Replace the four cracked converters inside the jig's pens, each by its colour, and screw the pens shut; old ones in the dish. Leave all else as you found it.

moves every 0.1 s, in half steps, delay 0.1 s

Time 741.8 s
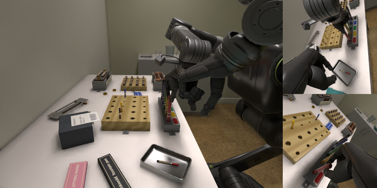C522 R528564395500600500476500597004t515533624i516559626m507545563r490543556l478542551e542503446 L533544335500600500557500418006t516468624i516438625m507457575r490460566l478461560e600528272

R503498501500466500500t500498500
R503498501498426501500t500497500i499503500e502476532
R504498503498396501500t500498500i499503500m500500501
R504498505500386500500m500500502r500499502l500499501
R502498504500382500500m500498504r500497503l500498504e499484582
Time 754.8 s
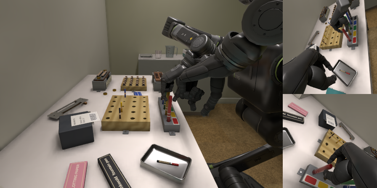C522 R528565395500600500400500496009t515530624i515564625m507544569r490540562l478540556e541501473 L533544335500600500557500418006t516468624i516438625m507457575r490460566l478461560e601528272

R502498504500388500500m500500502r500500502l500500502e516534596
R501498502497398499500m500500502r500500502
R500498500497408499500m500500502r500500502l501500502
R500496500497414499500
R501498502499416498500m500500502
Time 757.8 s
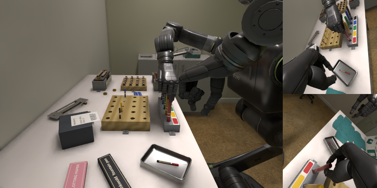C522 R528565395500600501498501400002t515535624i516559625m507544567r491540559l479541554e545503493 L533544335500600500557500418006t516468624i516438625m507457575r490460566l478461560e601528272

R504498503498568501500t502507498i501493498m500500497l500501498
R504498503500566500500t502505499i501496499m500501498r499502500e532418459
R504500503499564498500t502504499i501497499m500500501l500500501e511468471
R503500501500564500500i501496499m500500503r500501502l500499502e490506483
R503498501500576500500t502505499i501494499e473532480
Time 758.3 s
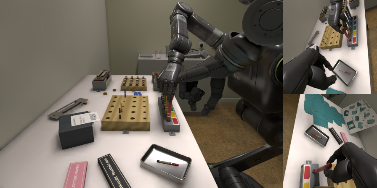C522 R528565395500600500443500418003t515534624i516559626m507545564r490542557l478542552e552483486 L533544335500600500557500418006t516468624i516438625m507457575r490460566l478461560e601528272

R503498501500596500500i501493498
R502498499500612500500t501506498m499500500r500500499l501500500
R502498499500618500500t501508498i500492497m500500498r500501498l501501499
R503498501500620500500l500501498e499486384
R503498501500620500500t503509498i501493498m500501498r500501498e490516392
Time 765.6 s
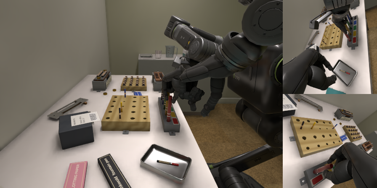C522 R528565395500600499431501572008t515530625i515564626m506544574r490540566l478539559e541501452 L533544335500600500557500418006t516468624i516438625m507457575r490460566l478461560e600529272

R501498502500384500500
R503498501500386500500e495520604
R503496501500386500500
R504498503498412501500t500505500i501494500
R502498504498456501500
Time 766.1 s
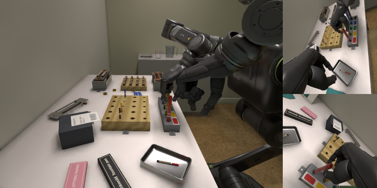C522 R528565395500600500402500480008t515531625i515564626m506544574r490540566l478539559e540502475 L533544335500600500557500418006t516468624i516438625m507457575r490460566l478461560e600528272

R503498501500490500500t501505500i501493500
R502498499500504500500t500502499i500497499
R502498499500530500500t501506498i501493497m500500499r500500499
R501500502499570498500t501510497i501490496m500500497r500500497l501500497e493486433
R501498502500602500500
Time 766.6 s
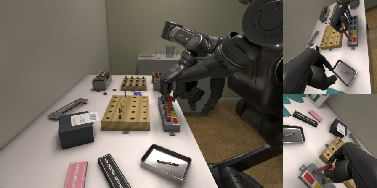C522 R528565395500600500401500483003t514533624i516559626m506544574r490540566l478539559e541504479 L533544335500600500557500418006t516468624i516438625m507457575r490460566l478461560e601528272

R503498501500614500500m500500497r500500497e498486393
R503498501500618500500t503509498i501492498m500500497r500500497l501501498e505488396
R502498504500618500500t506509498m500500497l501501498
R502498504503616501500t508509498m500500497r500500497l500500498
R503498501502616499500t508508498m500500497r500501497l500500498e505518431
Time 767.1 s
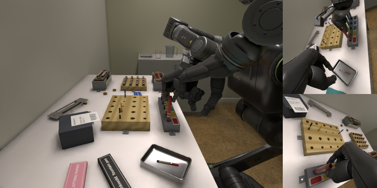C522 R528565395500600499431501573001t510535624i516558626m506544569r490540561l479540555e540502456 L533544335500600500557500418006t516468624i516438625m507457575r490460566l478461560e600528272

R503498501502594499500t504504499i500496499m500500499r500500499l500500499e509502449
R500496500500548500500t499500500i500501500m500500502r500500502l500500501
Rt500498500i500501500m500500502r500500502
R501498502500504500500t501497500i500501499
Rt501497500i500501499
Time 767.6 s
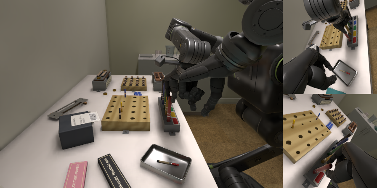C522 R528565395500600500476500597003t509534624i516560626m506544569r490540561l478540555e542503446 L533544335500600500557500418006t516468624i516438625m507457575r490460566l478461560e600528272

Rt501497500i500502500
Rt502496500i499505500m500500502r500500502l501500502
Rt503498500
Rt503499500i499503500m500500502r500500502l500500502
Rt503500500i500501500m500500502r500500502l500500502
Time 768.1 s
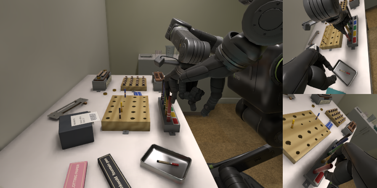C522 R528565395500600500477500597010t512529624i515564625m506544571r490540563l479540557e542503446 L533544335500600500557500418006t516468624i516438625m507457575r490460566l478461560e600528272

Rr500500502
Rm500500502r500500502
Rl500500501
Rm500499501r500500501
hold
R504496503l501499501
R504486503 L502498508
R502476504e508476498 L502498514
R502462508e514464502 L502496523
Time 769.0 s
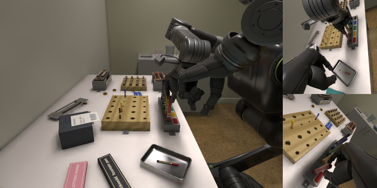C522 R528564395500600500477500597009t515530624i515565625m506543574r490540566l479539560e542503446 L533544335500600500557500418006t516468624i516438625m507457575r490460566l478461560e600528272

R502454519e512460516 L503496530
R502460543e506466537 L503496539
R503480563 L502498543
R503502563 L502498541
R503516549e500492538 L502498537
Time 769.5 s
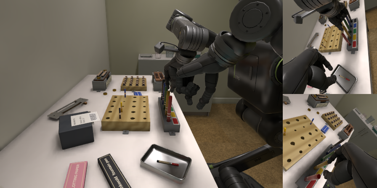C522 R528556404500600500477500597009t515530624i515565625m506543574r490540566l479539560e543495453 L533544344500600500557500418006t516468624i516438625m507457575r490460566l478461560e594530273

R504530527 L503498525
R502534510 L503498516
R503530501
R501522502 L503498505
R501510502
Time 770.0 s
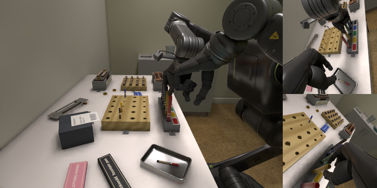C522 R529564409500600500477500597009t515530624i515565625m506543574r490540566l479539560e542496458 L533544348500600500557500418006t516468624i516438625m507457575r490460566l478461560e589532275

hold
R503498501
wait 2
R503498501500498500500t500504500i500496500
R503498501500496500500
R501498502500494500500i500495500
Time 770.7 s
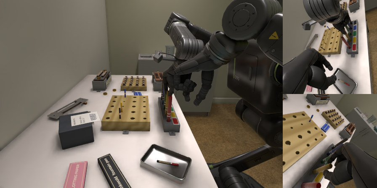C522 R529565409500600500477500597007t515531624i515563625m506543574r490540566l479539560e542497458 L533544349500600500557500418006t516468624i516438625m507457575r490460566l478461560e589532275

R501498502498486501500t500503500i500495500e504490503
R501498502498450501500i500495500e509478514
R504498503501412502500t501500500i500498499
R502500504501390502500t501504499i501494498m500500499r500500499l500501499e508482556
R501496502500384500500t500507498i501491497m500500497r500500497l500500497
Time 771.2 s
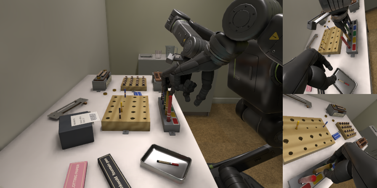C522 R529565409500600500438500578004t516533624i516560626m506543574r490540566l479539560e543494462 L534544349500600500557500418006t516468624i516438625m507457575r490460566l478461560e589531275

R501496502500382500500t500508498l501500497e511496590
R504496503500382500500t499509498m500500497r500500497l501500497
R504496503500382500500m500500497r500500497l501501497e520516614
R503498501498384501500i501492497m500500497r500500497
R503498501498390501500m500500497r500500497l500500498e528530604
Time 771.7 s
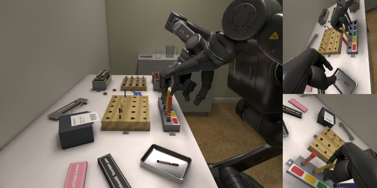C522 R528565409500600500401500486002t515534624i516559626m506544570r490540562l479540555e546494486 L533544349500600500557500418006t516468624i516438625m507457575r490460566l478461560e589531275

R502496504500396500500m500500497r500500497l500500498
R502496504500406500500
R501498502497414499500m500500497r500501498l500501498
R501498502497422499500
R499496503499424498500m500500497r499501498
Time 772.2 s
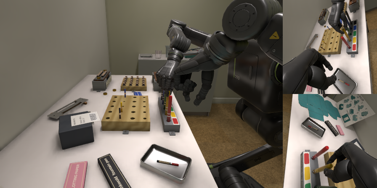C522 R529565409500600500446500416002t515535624i516559625m507544566r491540558l479540552e552502506 L533544349500600500557500418006t516468624i516438625m507457575r490460566l478461560e589531275

R500496500500422500500e484572508
R500496500500420500500m500501498r499501499l500501499e473600495
R501498502500410500500e467614476
R501498502500396500500
R501498502500386500500r500502499
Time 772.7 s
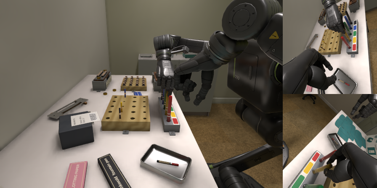C522 R529565409500600500516500401003t515534624i516559625m507545563r490541556l478542551e548521506 L533544349500600500557500418006t516468624i516438625m507457575r490460566l478461560e589531275

R501496502498382501500
R503496501498382501500e463506402
R503496501501382502500e467486396
R503496501502380504500e475464395
R501498502502384504500t500507498i501492498e485434401
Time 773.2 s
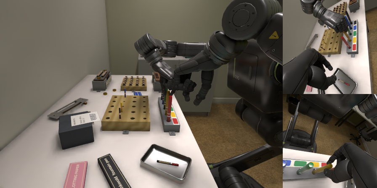C522 R529565409501600499593499463003t515534624i516559625m507545563r490543556l478542551e539528485 L533544349500600500557500418006t516468624i516438625m507457575r490460566l478461560e589531275

R501496502503418501500t500503499i500497499e494436430
Rt500499500i500501500
R501498502503526501500
R500498504502578504500t500499500i500502500e509496562
R500498504501608502500t500498500i500502500
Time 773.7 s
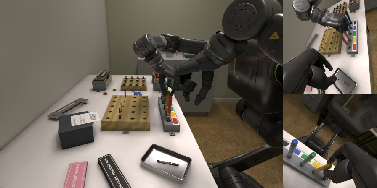C522 R529564408501600500600499502005t515533625i516560625m507545563r490543556l478542551e537519473 L533544349500600500557500418006t516468624i516438625m507457575r490460566l478461560e589531275

R502498504500618500500t500497500i500503500e526492603
R503498501500618500500
R503498501500620500500m500499503r500498502l500499502e543470597
R503498501498614501500m500499504r500499504l500499503
R504498503498610501500m500497506r500497505l501497504e547436562
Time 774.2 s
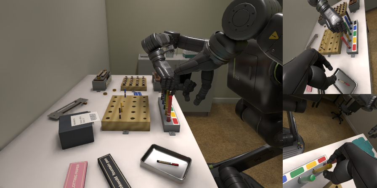C522 R528565409500600501556501417009t515530625i516563625m507545563r490542556l478541551e543516496 L533544349500600500557500418006t516468624i516438625m507457575r490460566l478461560e589531275

R504500503498596501500m500500507r500499506l501499505e543422540
R501496502498584501500r500500504
R501496502498574501500m500501503r500500504l500500503
R503498501498570501500m499500502e531410477
R503498501500566500500m499500502r500500502l500500502
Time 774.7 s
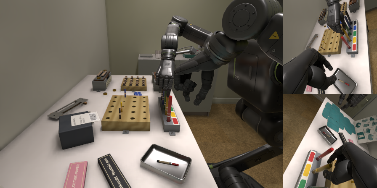C522 R528564409500600500472500404009t515530625i516564626m507543572r490540564l479539558e554497505 L533544349500600500557500418006t516468624i516438625m507457575r490460566l478461560e589531275

R504498503500566500500i499500500m500500502e517440466
R504498503500564500500r500500501e497488479
R501500502500572500500e476524487
R498498501500588500500e462532471
R498498501498602501500
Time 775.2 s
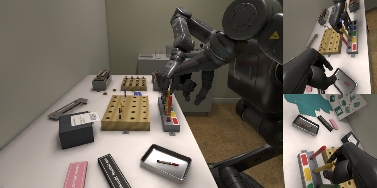C522 R529565409500600501422500437009t515530625i515564626m507543574r490540566l478539559e556487499 L534544349500600500557500418006t516468624i516438625m507457575r490460566l478461560e589531275

R502496499498610501500
R504496498500614500500e478472387
R503496501500618500500
R501498502502618499500e490484383
R502500504502620499500
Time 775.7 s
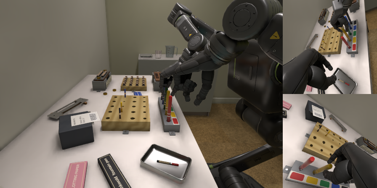C522 R528564409500600499405500531009t515530625i515564626m507543574r490540566l478539559e549485477 L534544348500600500557500418006t516468624i516438625m507457575r490460566l478461560e589531275

R504498503502618499500
R504498500500620500500e480538430
R503498501500608500500t500504500i501496500e468566460
R501500502500564500500t500506500i501494500
Ri501494500
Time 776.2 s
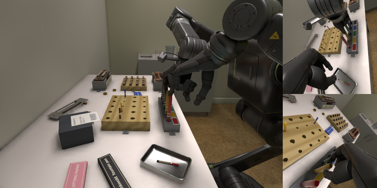C522 R528564409500600500473500596006t515531625i515562626m507543574r490540566l478539559e544492458 L533544349500600500557500418006t516468624i516438625m507457575r490460566l478461560e589531275

R504498503500498500500t500505500i501494500e496508502
R505498502500484500500t500504499i500496499e499502503
R503500501500446500500t501508497i501492497m500500498r500500498l501500498e513470514
R501498502500408500500t500509496i501491496m500500497r500500497e519456535
R502496504500388500500t501511497i502489497m500500497l501500497
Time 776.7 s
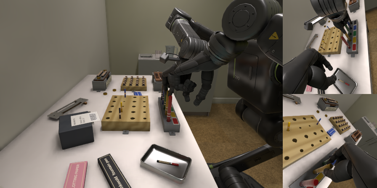C522 R528565409500600500453500588002t515534625i516559626m507543573r490540565l479539558e544493459 L533544349500600500557500418006t516468624i516438625m507457575r490460566l478461560e589531275

R504498503500384500500m500500497r500500497
R504498503500382500500m500500497r500500497l500500498
R501498502500384500500t500510497m500500497l500500498
R501498502500384500500m500500497r500500497l500500498
R503498501498384501500e521538616
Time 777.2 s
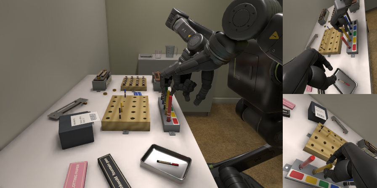C522 R528564409500600500401500515001t516535625i516559626m507543569r490540561l479540555e546490480 L533544349500600500557500418006t516468624i516438625m507457575r490460566l478461560e589531275

R504498503497390499500m500500497r500501497l500501498
R502498504499398498500e526534585
R501498502498406501500t501510497m500500497r500501498l500501498
R501498502498414501500
R501498502497422499500
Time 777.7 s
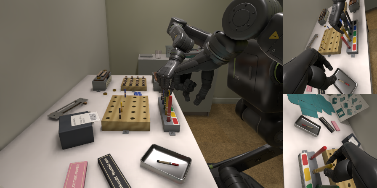C522 R529564409499600501436500423001t515535625i516559626m507544564r490541557l478541552e552499503 L533544349500600500557500418006t516468624i516438625m507457575r490460566l478461560e589531275

R499498503499424498500i501489496m500501499r499501499l500501499
R499498503500422500500e482578508
R500498500500418500500e471606496
R501498502500408500500r500502499e466616474
R501496502500396500500
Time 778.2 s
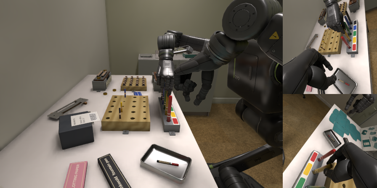C522 R529564409500600500500500400002t515534625i516558626m507545563r490542556l478542551e549515507 L533544349500600500557500418006t516468624i516438625m507457575r490460566l478461560e589531275

R501498502498384501500
R501498502498380501500
R501498502501382502500e462502401
R501498502501382502500e467484396
R501498502501382502500e473472395
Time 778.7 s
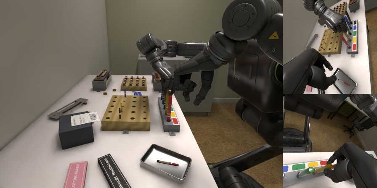C522 R529564409500600499585499447002t515534625i516558626m507545563r490543556l478542551e540528489 L533544349500600500557500418006t516468624i516438625m507457575r490460566l478461560e589531275

R500498500501386502500e485448401
R501496502502420504500e493448433
R501496502504462503500
hold
hold
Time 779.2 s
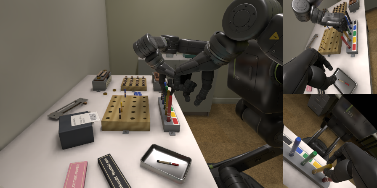C522 R529564409501600499599499511002t516534625i516558626m507545563r490543556l478542551e536520471 L534544349500600500557500418006t516468624i516438625m507457575r490460566l478461560e589531275

hold
R503498501501502502500t500506498i501494498
R503498501501512502500t500501500i500499500
R501498502499550503500t500499500i500501500e505496540
R501498502498590501500t500498500i500501500
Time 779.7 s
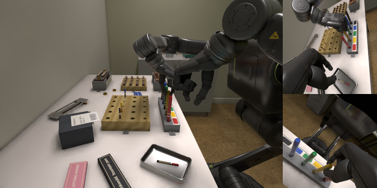C522 R529564409500600500600500505004t516533625i516559626m507545563r490543556l478542551e536520471 L533544349500600500557500418006t516468624i516438625m507457575r490460566l478461560e589531275

R502498504498614501500t500498500i500502500e520496599
R502498504499616498500t500497500i500502500
R502496504499618498500t500496500i499504500e536482600
R503496501498618501500t500498500
R503498501498612501500m500499503r500499502l500499501e544456576
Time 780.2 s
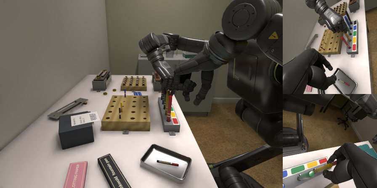C522 R528564409500600501559500419009t516529625i515563626m507545563r490543556l478542551e542518493 L533544349500600500557500418006t516468624i516438625m507457575r490460566l478461560e589531275

R503498501498606501500i500500499m500499507r500498506l501498505e545436558
R503498501498592501500m499500505r500498504l500499503e540422534
R504498503498582501500t499501500m499500503r500497504l501499506
R501496502498574501500m500500502r500498504
R503498501498570501500m500500502l501499504
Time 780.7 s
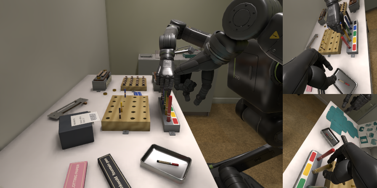C522 R528564409500600500479500402009t515530625i515564625m506544569r490540561l478540556e552502506 L533544349500600500557500418006t516468624i516438625m507457575r490460566l478461560e589531275

R503498501499570498500m500500502
R504498503499568498500m500500502r500500502e504468476
R501500502500570500500m500500502e485508483
R501500502500582500500m500500502r500501501e466538474
R501498502500598500500m500500502r500501501e460522448
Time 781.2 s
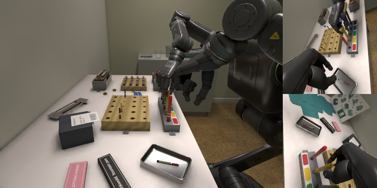C522 R529565409500600500427500432009t515530625i515564625m507543572r490539565l479539559e555491502 L534544349500600500557500418006t516468624i516438625m507457575r490460566l478461560e589531275

R500496500500610500500m500500502
R502494499501616502500
R502496499501618502500e476474379
R503498501500620500500e484478381
R502500504502620499500e493482386
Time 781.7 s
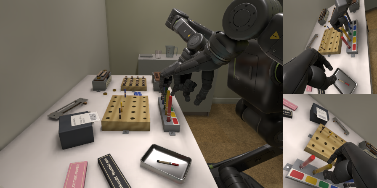C522 R528564408500600499402500522009t515530625i515564625m507543574r490540566l479539559e546491481 L534544349500600500557500418006t516468624i516438625m507457575r490460566l478461560e589531275

R502498504502620499500e497490400
R503498501502618499500
R503498501500614500500t500503499e480544448
R504500503500584500500t500507499i500496500e475558470
hold
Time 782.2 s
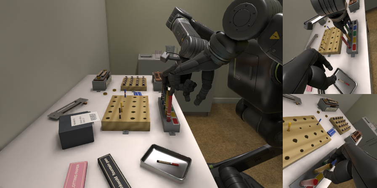C522 R528564409499600500460500592008t515531625i515564625m507543574r490540566l479539559e544492459 L534544349500600500557500418006t516468624i516438625m507457575r490460566l478461560e589531275

R502498504500504500500t500504500i500496500
R503496501500494500500t500498500i500495500
R503498501500462500500t500502499i500498499e509478509
R501498502500420500500t501507498i501495498m500500499r500500499l500500499 L501498502
R502498504500392500500t501511497i501493497m500500497r500500497l500500497
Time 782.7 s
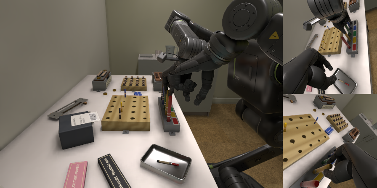C522 R528564409500600500459500591004t515533624i516560625m507543574r490540566l479539559e543495459 L533544349500600500557500417006t516468624i516438625m507457575r490460566l478461560e589531275

R504498503500384500500l501500497e508486574
R503496501498384501500t501509498m500500497r500500497
R501496502500384500500m500500497r500500497l501501498e513502600
R501498502500382500500m500500497l500500498
R503498501500384500500m500500497r500500497l500500498e522524618
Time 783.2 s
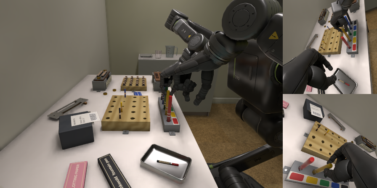C522 R528564409500600500401500513002t515535624i516560625m507544569r490540562l479540555e545492478 L533544349500600500557500418006t516468624i516438625m507457575r490460566l478461560e589531275

R503498501498388501500m500500497r500500497l500500498
R502498504498394501500
R501498502497402499500m500500497r500501498l500501498e526534574
R501496502497412499500
R500496500497420499500
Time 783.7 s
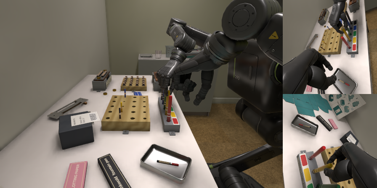C522 R529564409500600501426500433001t515535624i516560625m507544566r490540558l479540553e551500503 L533544349500600500557500418006t516468624i516438625m507457575r490460566l478461560e589531275

R500498500500422500500i501492498m500501498r499501499l500501499
R500496500500422500500e485568511
R501496502498422501500e478598504
R501498502498416501500r500501499e470612483
R501498502500400500500e464594455
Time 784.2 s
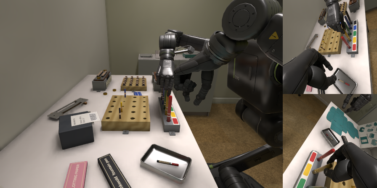C522 R528564409500600500493500400002t515535625i516560625m507545563r490541557l478541551e550514508 L533544349500600500557500418006t516468624i516438625m507457575r490460566l478461560e589531275

R503498501500386500500
R501498502501382502500
R501498502501382502500e461508403
R503498501501382502500e465486397
R503498501501382502500e472472394
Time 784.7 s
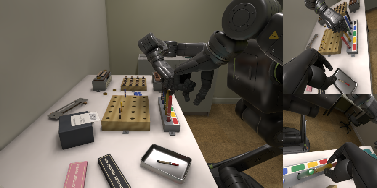C522 R528564409500600499573500432002t515535624i516560625m507545563r490542556l478541551e541529491 L533544349500600500557500418006t516468624i516438625m507457575r490460566l478461560e589531275

R503498501503382501500e481446398
R503496501503402501500t500504499i500496499e492434416
R501496502504448503500t500501500i500499500
R500496504502506504500t500499500i500501500
R501500506501560502500t500499500i500502500e506494546
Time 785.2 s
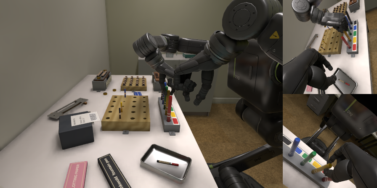C522 R529564408501600499600499509003t515534625i516560625m507545563r490542556l478541551e537519471 L533544348500600500557500418006t516468624i516438625m507457575r490460566l478461560e589531275

R500498504501594502500t500498500i500503500
R502498504501606502500t500498500i500503500
R503498501500608500500e526492594
R501498502500610500500t500498500m500499505r500498503l500499501
R501498502500610500500m500499504r500498506l501498505e540468585
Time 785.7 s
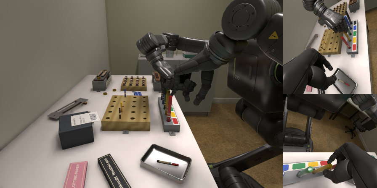C522 R528564409500600500574500433008t515531625i516564625m507545563r490542556l478541551e540518489 L533544349500600500557500418006t516468624i516438625m507457575r490460566l478461560e589531275

R502498504498608501500m499499508r500499506l500499504
R504498503498604501500r500500503l500499503e544446561
R504500503498594501500m500501504r500500502l500500502e539426532
R503498501498586501500m500500502r500500502
R503496501498576501500m500500502l501500502e536404492
